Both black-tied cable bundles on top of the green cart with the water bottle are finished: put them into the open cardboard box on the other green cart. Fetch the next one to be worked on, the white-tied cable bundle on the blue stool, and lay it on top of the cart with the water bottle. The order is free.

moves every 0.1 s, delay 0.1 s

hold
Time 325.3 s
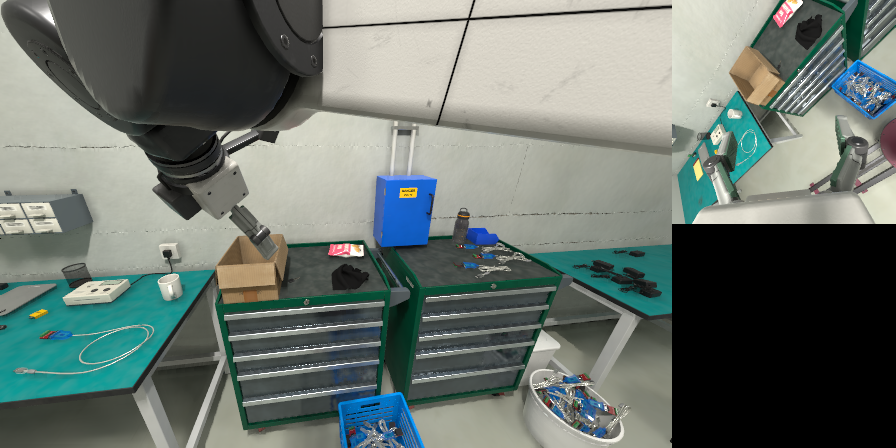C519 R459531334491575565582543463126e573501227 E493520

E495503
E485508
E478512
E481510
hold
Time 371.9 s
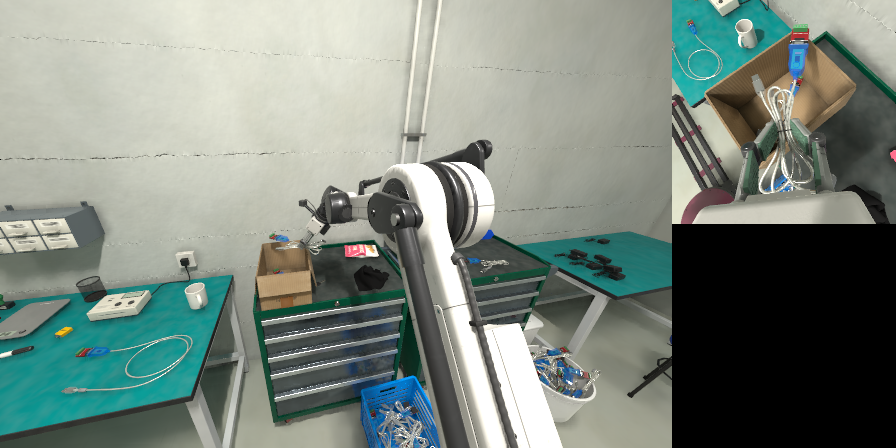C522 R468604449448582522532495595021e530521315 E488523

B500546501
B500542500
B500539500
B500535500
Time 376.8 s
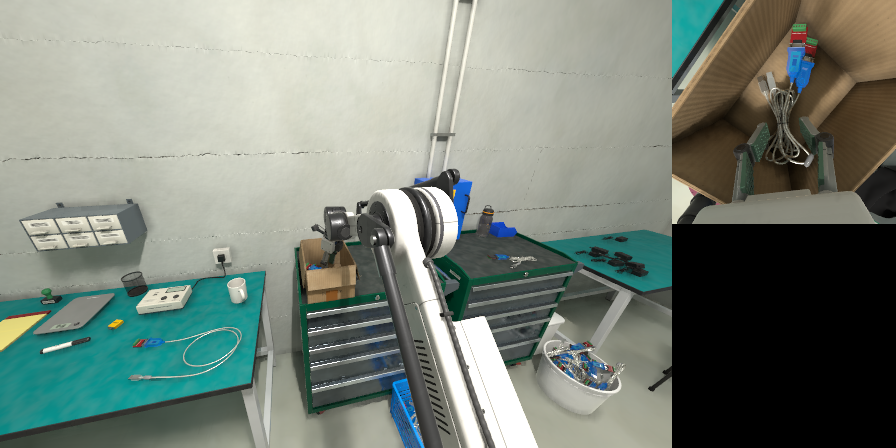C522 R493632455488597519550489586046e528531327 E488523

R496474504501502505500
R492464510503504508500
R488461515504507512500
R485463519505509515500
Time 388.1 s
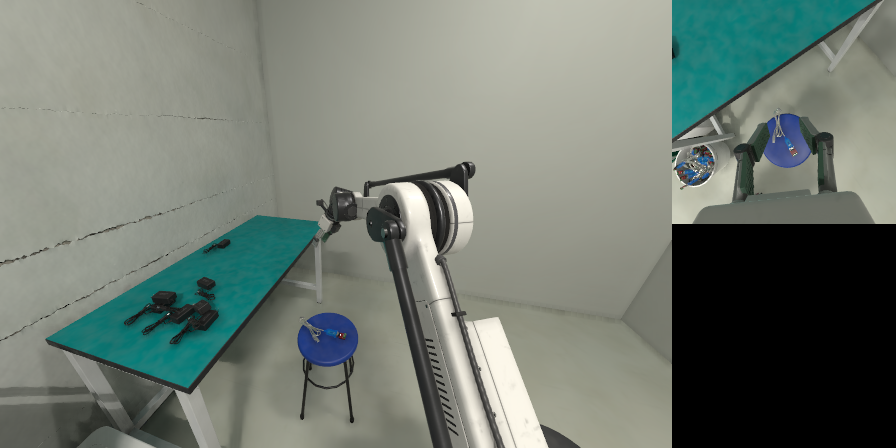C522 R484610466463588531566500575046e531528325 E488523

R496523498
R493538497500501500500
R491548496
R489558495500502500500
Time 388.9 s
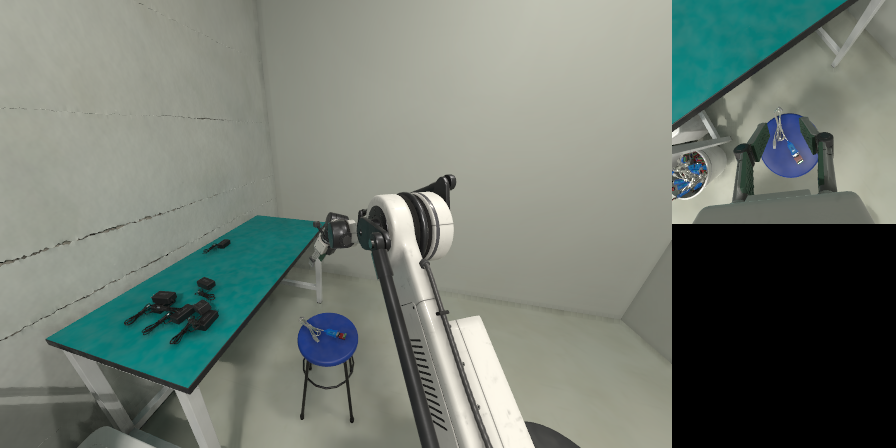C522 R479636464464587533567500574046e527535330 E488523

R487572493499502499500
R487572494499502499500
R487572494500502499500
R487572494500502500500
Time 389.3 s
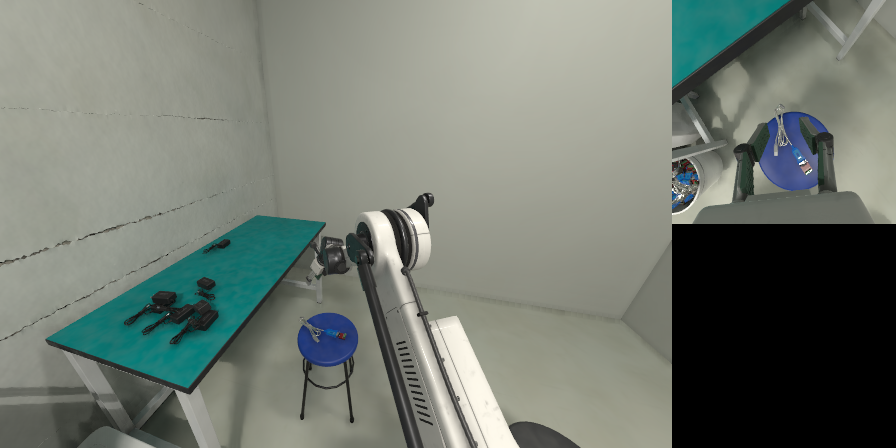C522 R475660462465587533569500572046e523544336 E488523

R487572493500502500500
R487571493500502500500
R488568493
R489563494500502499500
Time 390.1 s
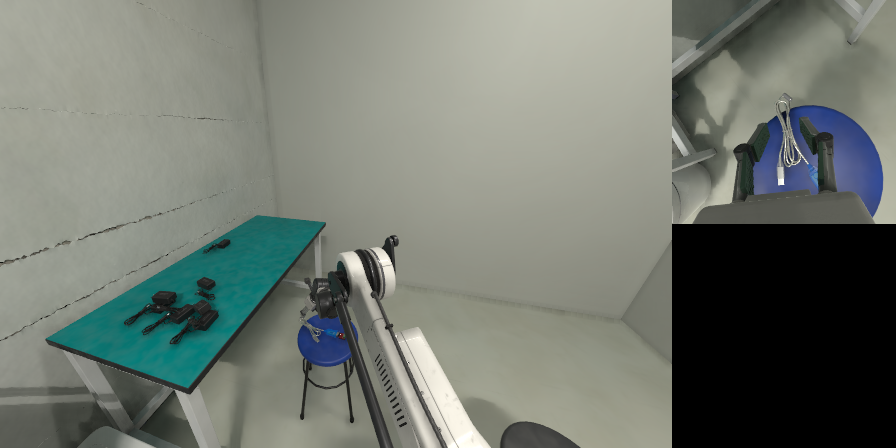C522 R467704458467587535572499569046e515571348 E488523

R495527497
R497517499
R499509499
hold
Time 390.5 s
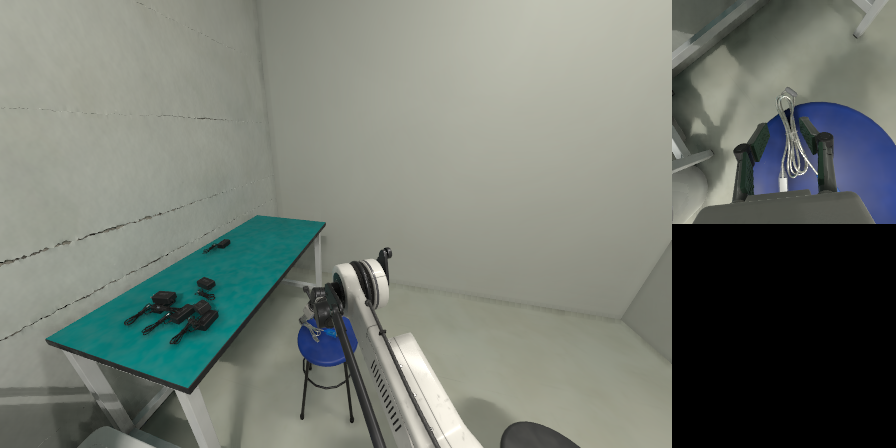C522 R465714457466588535572500569046e513579350 E488523

hold
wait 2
R500502501
R501504502
R501506503
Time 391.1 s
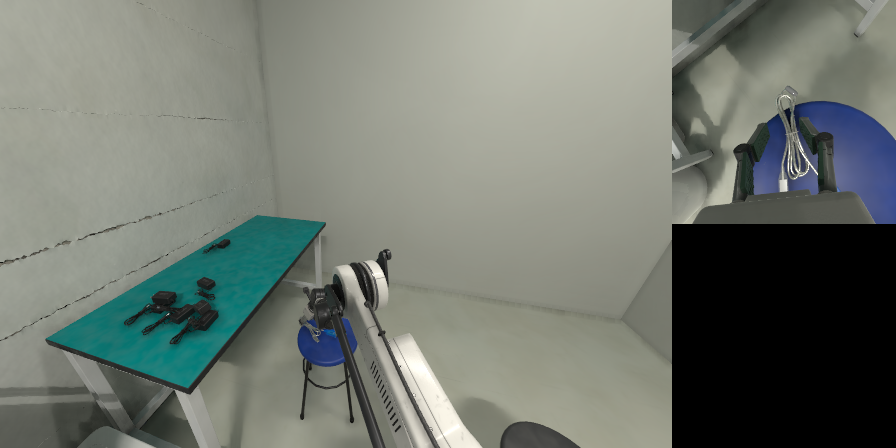C522 R465714457467588535572500569046e513580350 E488523

R502506504
R502506504
R502507504
R501507503
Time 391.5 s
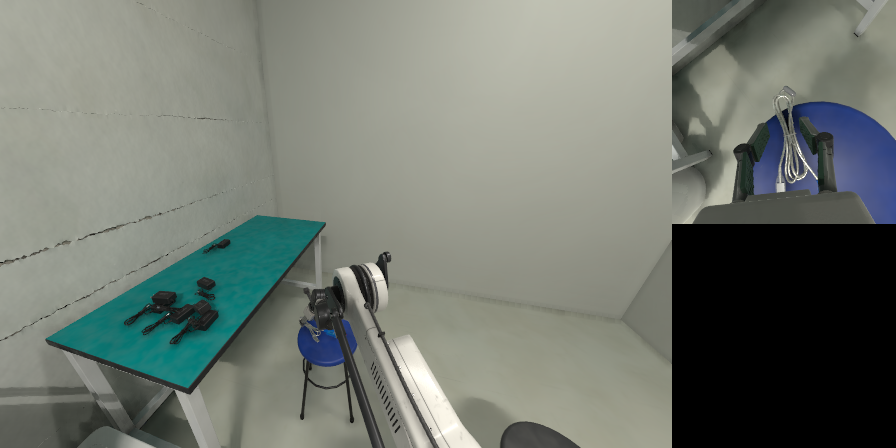C522 R466716459467588535572500569046e513582351 E488523

R500507502
R500507501
R500508500
R500508500
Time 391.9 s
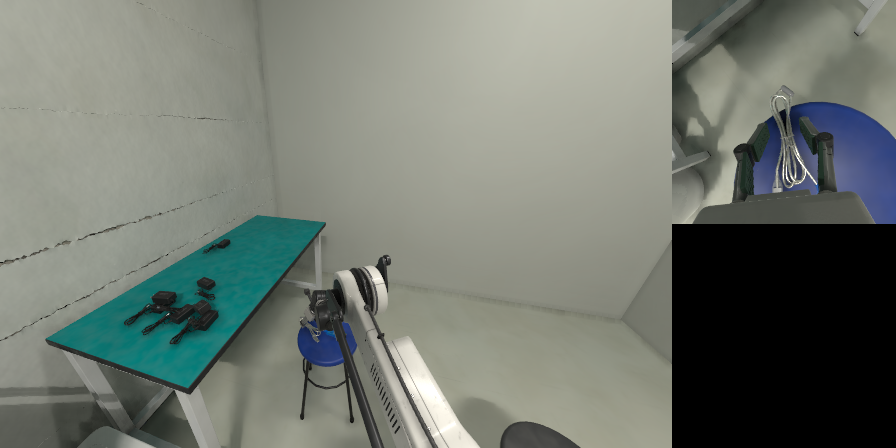C522 R466719459466588535572500569046e513584351 E488523

R500508500
R500507500
R500507500
R500507500
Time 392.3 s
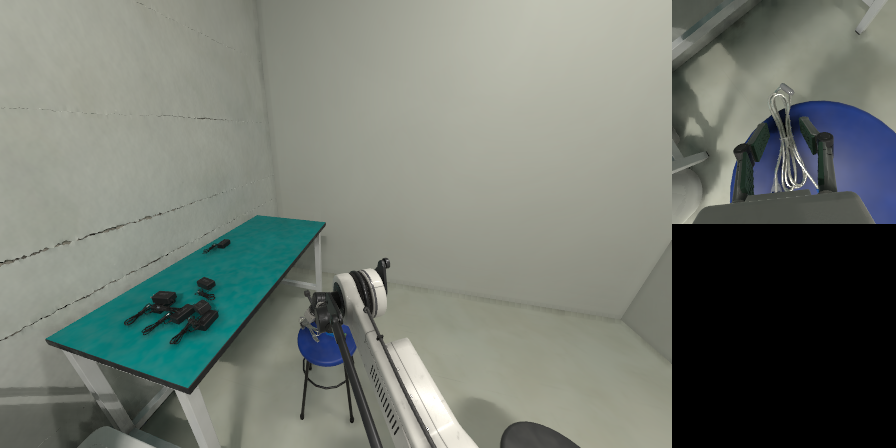C522 R466721459466588535572500569046e513587352 E488523

R500508500
R500500500
hold
hold
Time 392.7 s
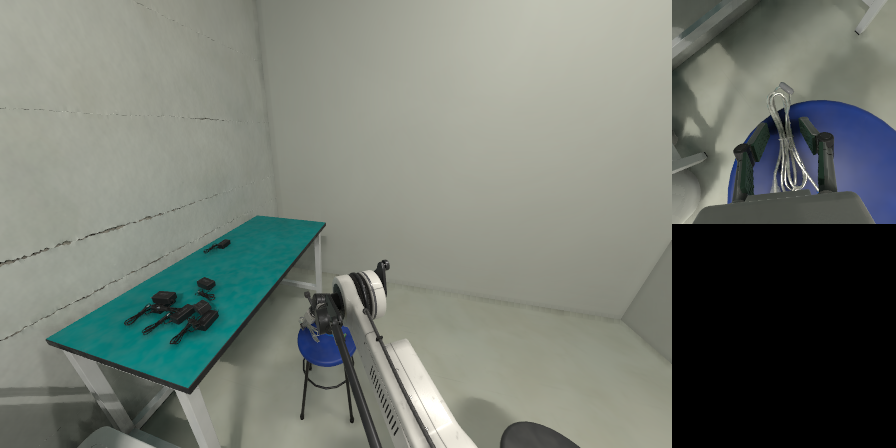C522 R466722460467587535572499569046e513588352 E488523

hold
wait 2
R500500499500500500488
R500499499500500500460
R500499499500500500460
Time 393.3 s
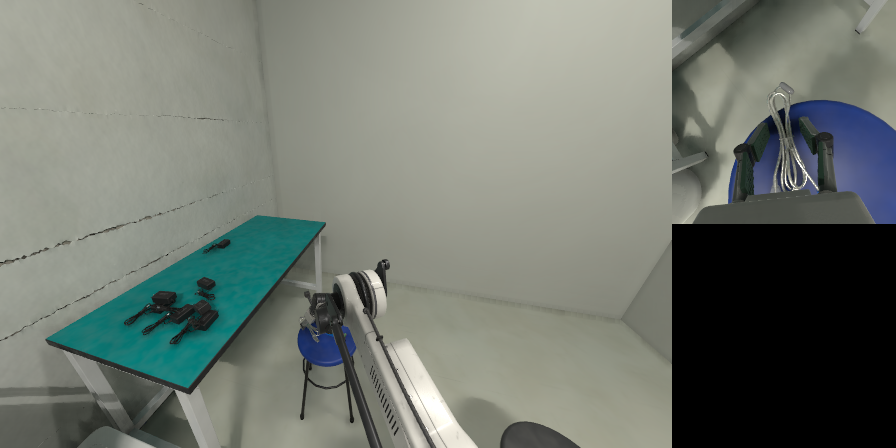C522 R466722459467588535572500569043e513587352 E488523

R500499500500500500468
hold
R500498500
R500488498
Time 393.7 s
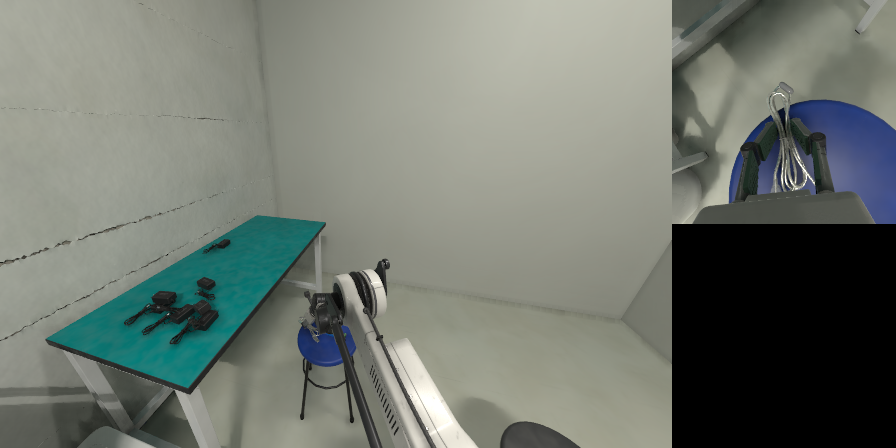C522 R466722459467588535572500569022e513587352 E488523

R501475496
R503458491
R505445487
R507436482
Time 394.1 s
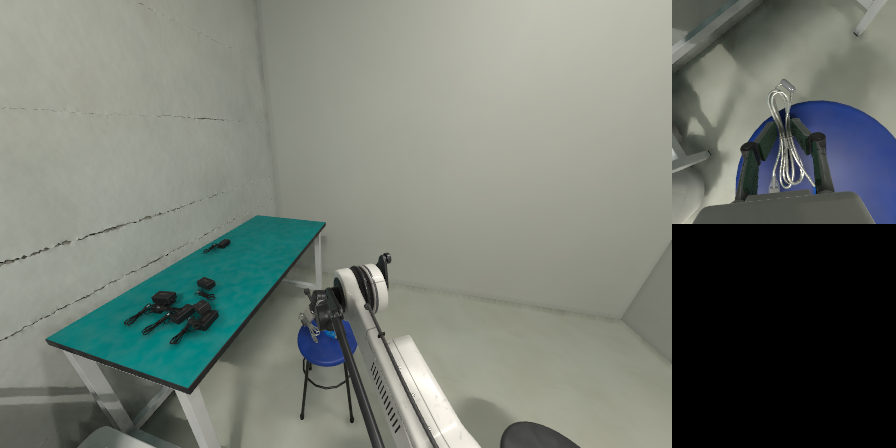C522 R466715458467588535572500569022e514581350 E488523

R508433479
R509433476
R508445479
R505466486
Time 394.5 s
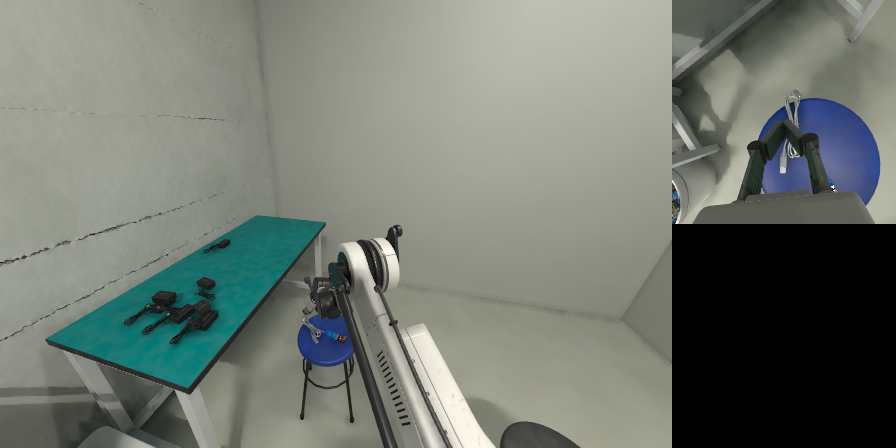C522 R469694452467588535572500569000e516560344 E488523

hold
hold
hold
R500509505500501500540
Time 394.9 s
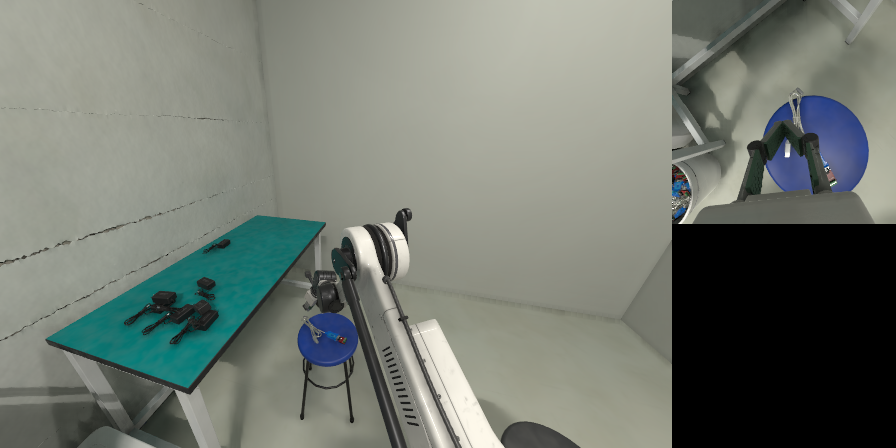C522 R470685448467588535572500569000e517552339 E488523

R500519510500502500540
R500531515500503500540
R500539517500504500533
R500544517500505500500
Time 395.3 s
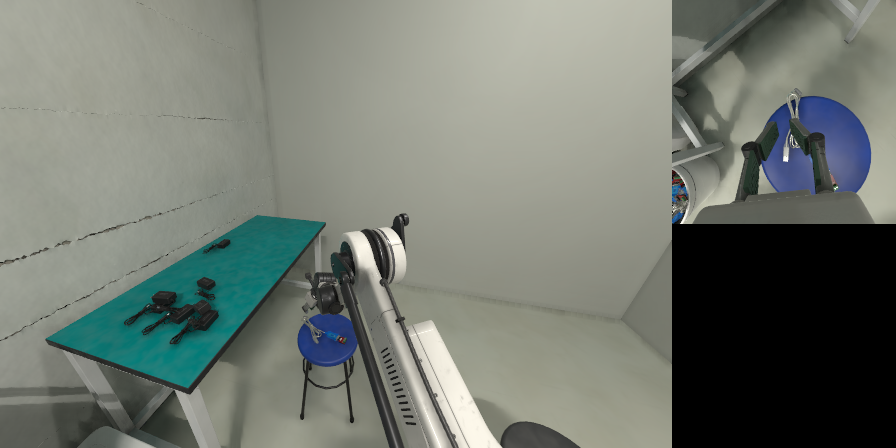C522 R470690451467588535573500568026e517556342 E488523

R499545515500505500500
R499542512500505500500
R499537509
R500531507
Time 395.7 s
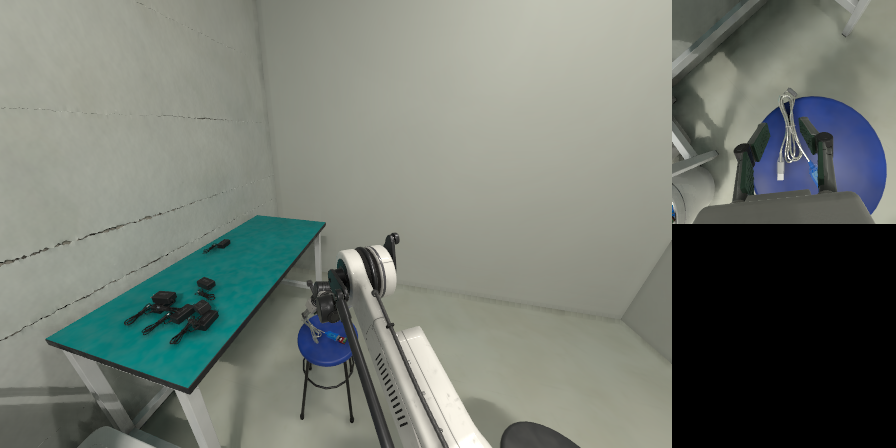C522 R470705456469588537577500564045e515569347 E488523

R500524505501501500500
R500515502
R500508501
hold
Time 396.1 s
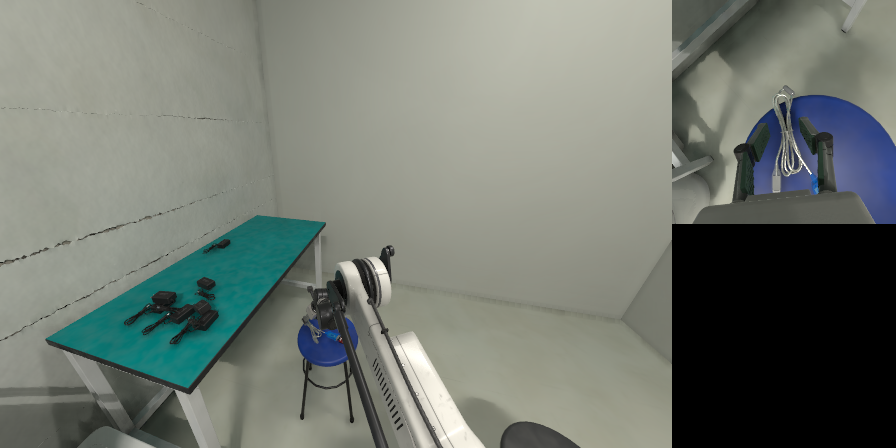C522 R470713458470587538578500563045e514577350 E488523

hold
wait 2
R500501500
R500503500
R500506500499500500500
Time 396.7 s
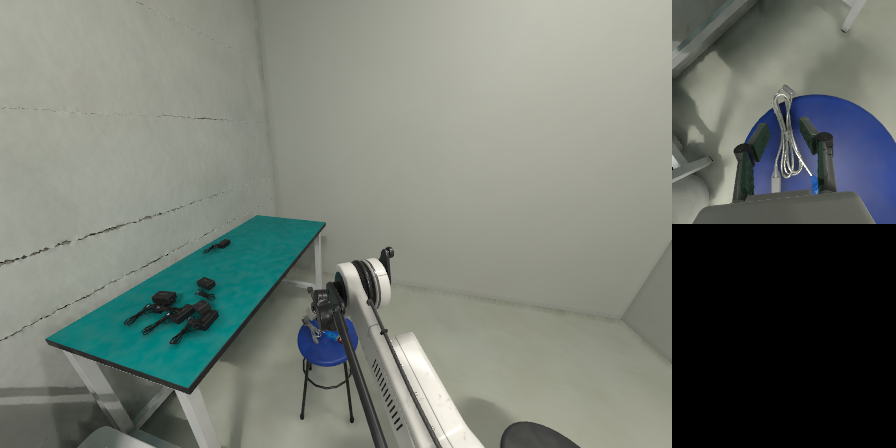C522 R470714458470587538578500563045e514578350 E488523

R500507500
R500507500
R500507501
R500507501
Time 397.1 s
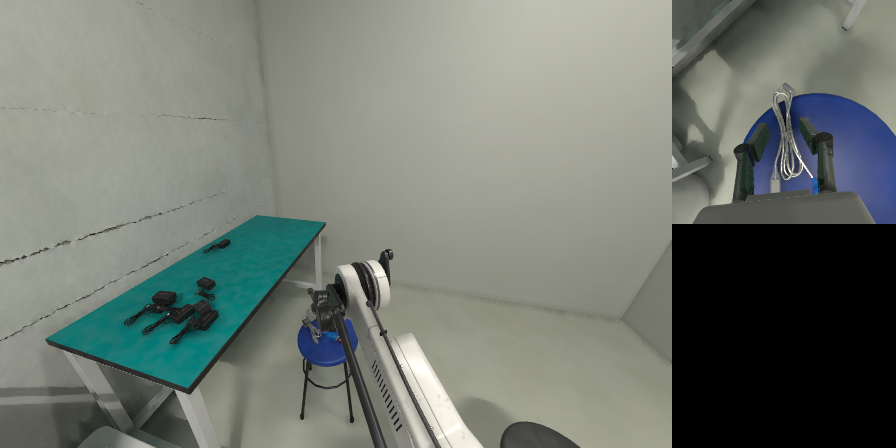C522 R470716458470588537578500563045e514580351 E488523

R500508500
R500508500
R500508500
R500508500
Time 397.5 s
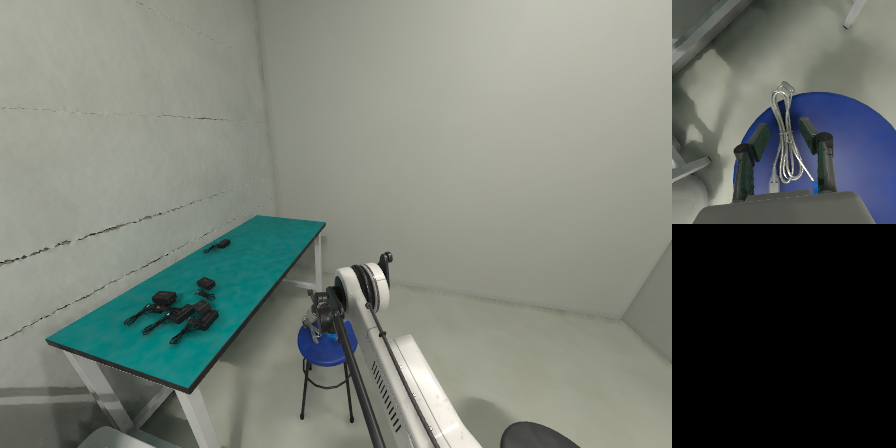C522 R470719458470588537578500563045e514582351 E488523

R500507500
R500507500
R500507500
R500508500
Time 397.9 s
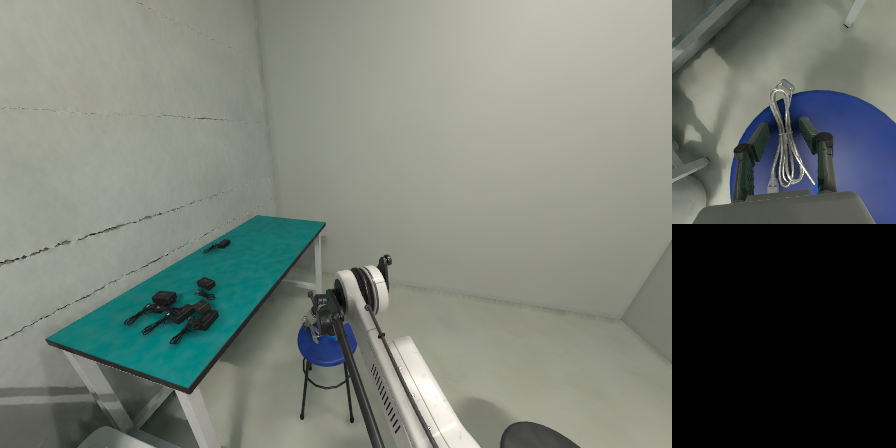C522 R470721458470588537578500563045e514584351 E488523

R500508500
R500500500
hold
hold
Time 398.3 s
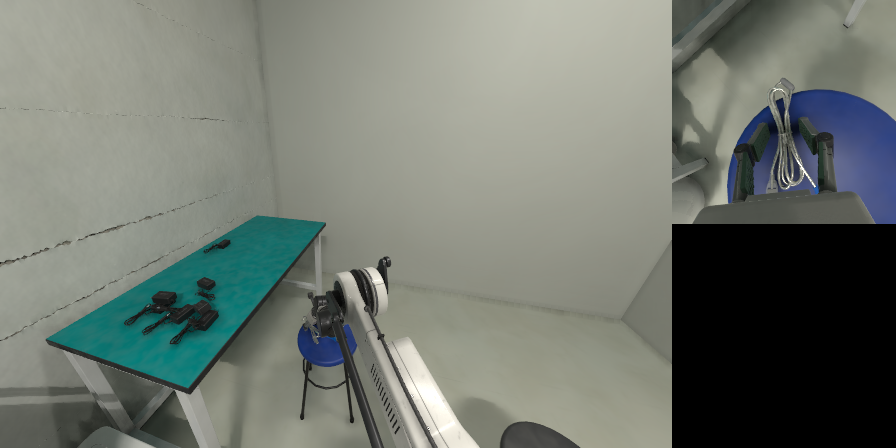C522 R470722458470587538578500563045e514585352 E488523

hold
hold
hold
R500500500500500500489
R500499500500500500460
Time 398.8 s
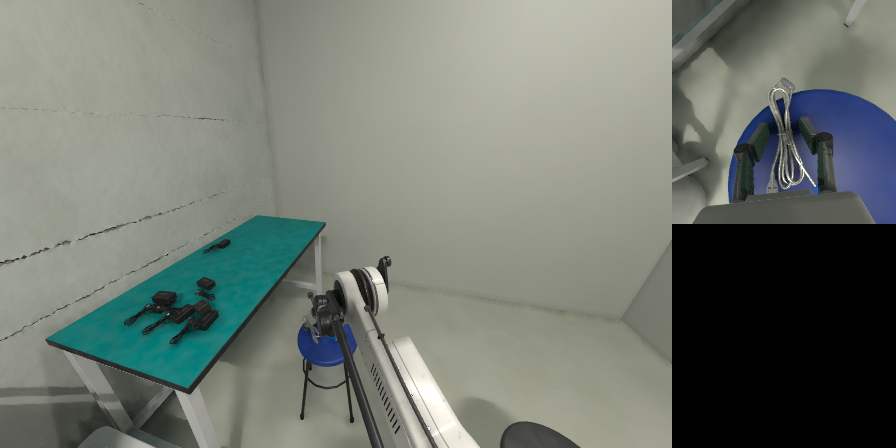C522 R470722458470588538578500563045e514585352 E488523

R500499500500500500460
R500499500500500500465
hold
R500498500
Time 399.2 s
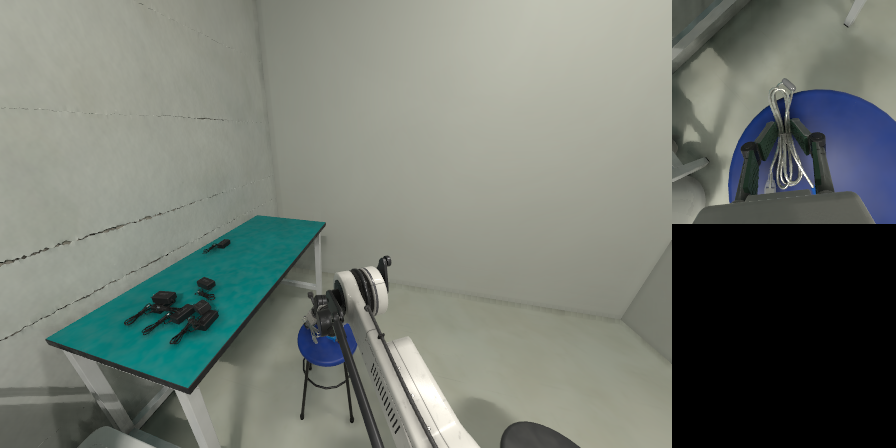C522 R470722458470588538578500563020e514585352 E488523

R500488498
R501475496
R503458493
R504446489
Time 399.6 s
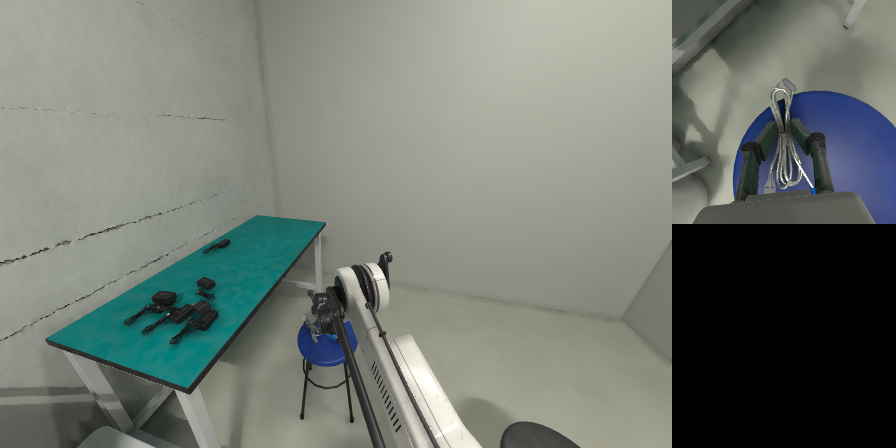C522 R470717457470588538578500563020e514582351 E488523

R506437485
R507433481
R508432479
R508433478
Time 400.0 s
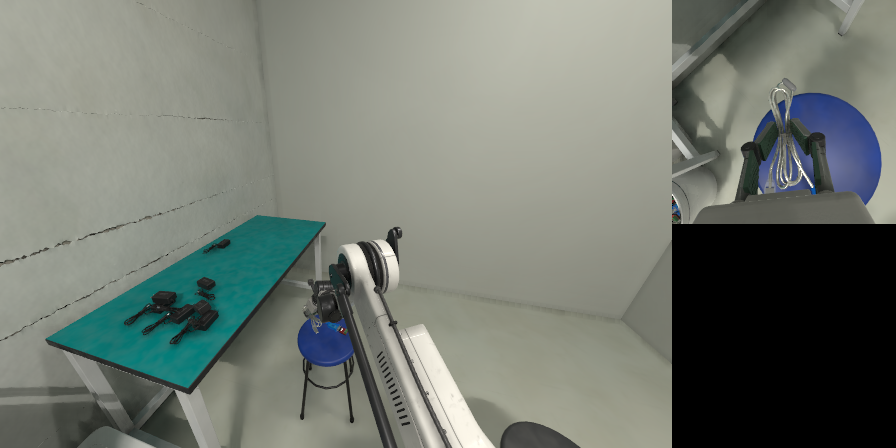C522 R472697452470588538578500563020e516564345 E488523

R507439479
R507446480
R506456484
R505466487
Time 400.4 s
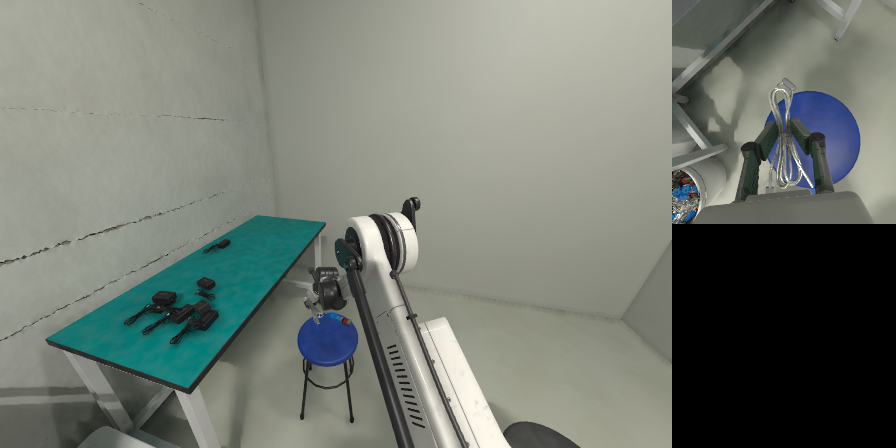C522 R474677445470588538578500563020e519545336 E488523

R503479493
R501489496
hold
hold
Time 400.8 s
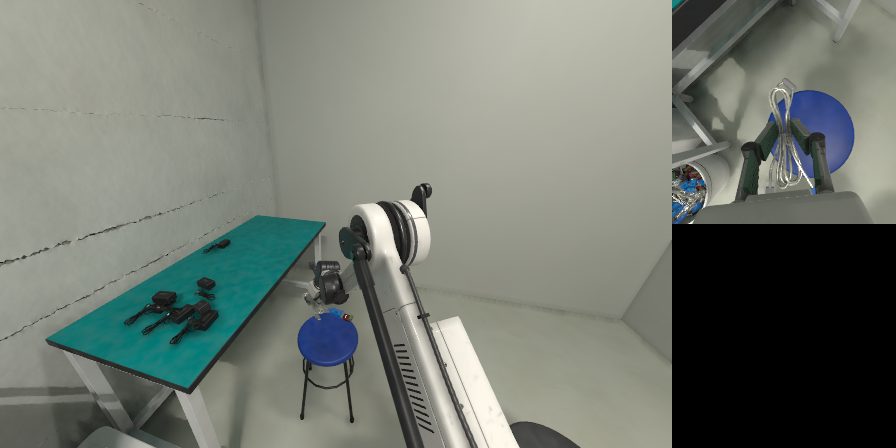C522 R475670443470588538578500563020e521538331 E488523

hold
hold
R502490503500501500500
R505478506500502500500
R509462510500503500500
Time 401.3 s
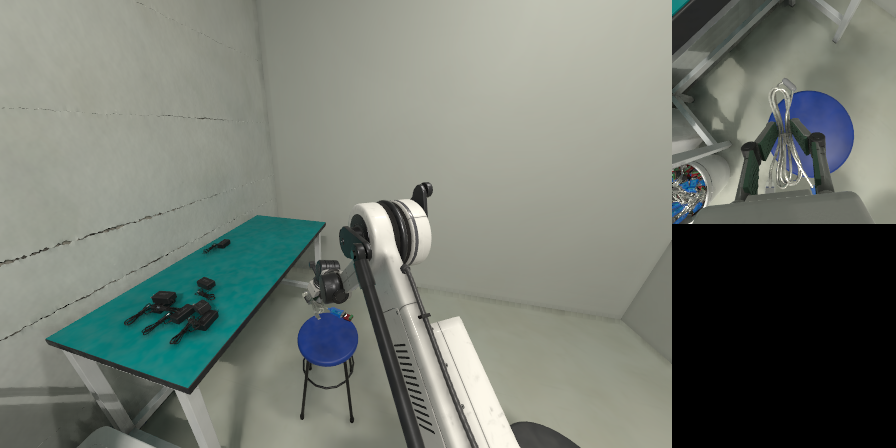C522 R475669443470588538578500562020e521537330 E488523

R511451513500504500500
R513442515500504500500
R514437516500505500500
R515435517500505500500
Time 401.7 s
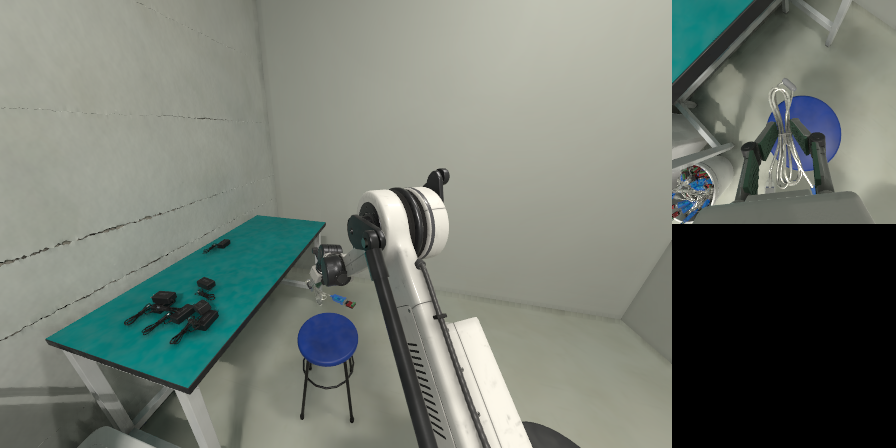C522 R479653447472588538581500559020e524531325 E488523

R515434517501505500500
R515434517501505500500
R515434516501505500500
R515434517501505500500
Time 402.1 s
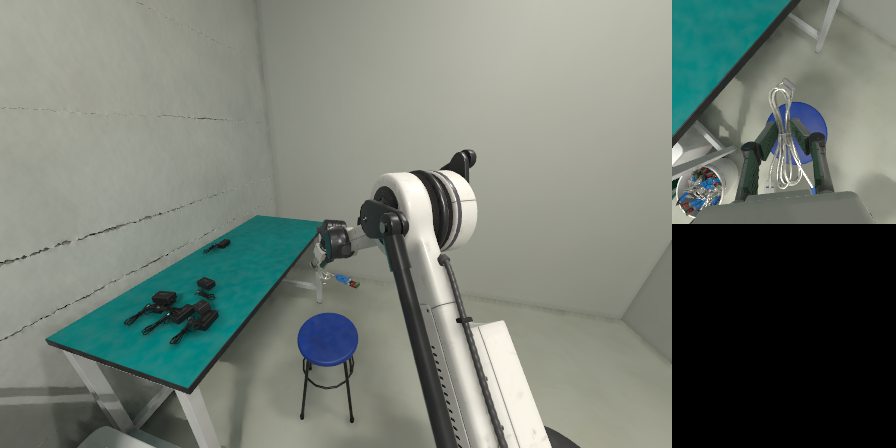C522 R484631453474588540584500554020e528524319 E488523

R515435517501505500500
R515436517501505500500
R514438516500505500500
R512444514500504500500
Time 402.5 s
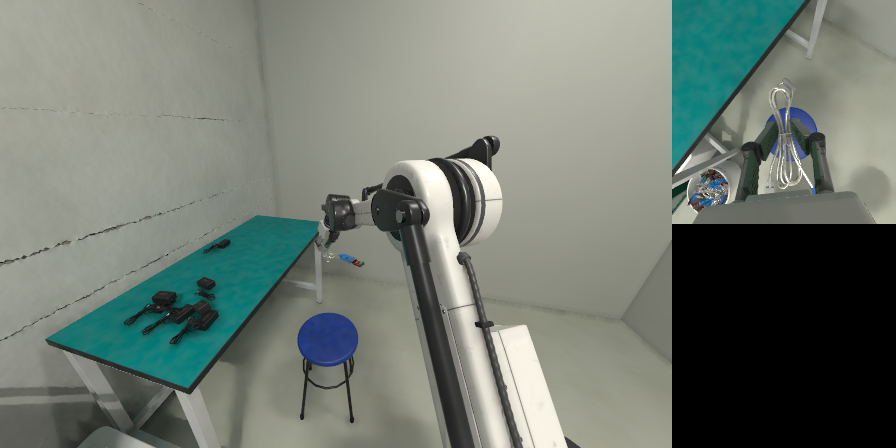C522 R489610459476588542587500549020e530520314 E488523

R511450512500504500500
R509460510501503500500
R508468508
R505480505
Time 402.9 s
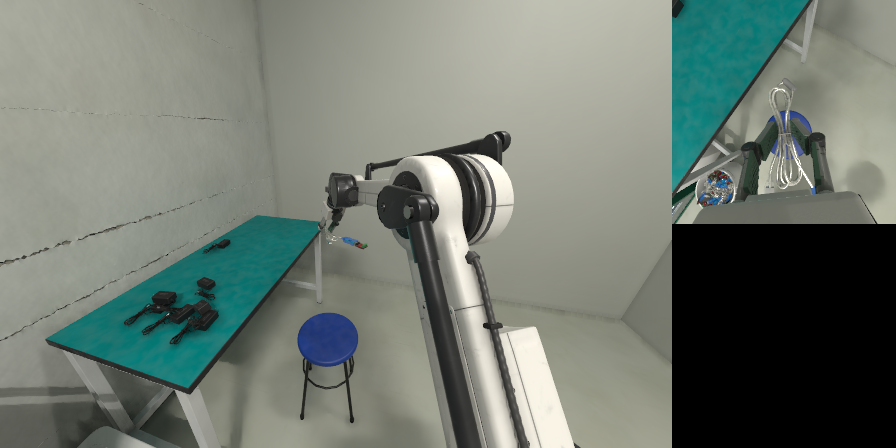C522 R492593463478588542589500546020e532518313 E488523

R502490503500501500500
hold
hold
R500500500
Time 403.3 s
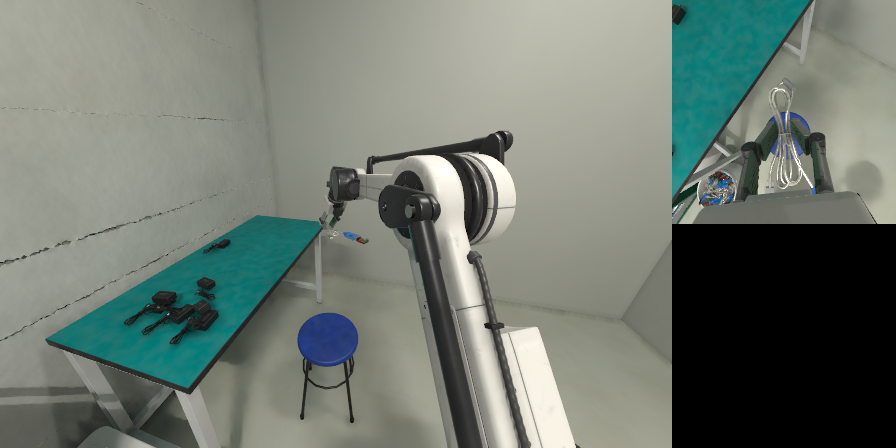C522 R493590464478588543589500545020e532518313 E488523

hold
B500500502
B499500508
B497501516
B495503525
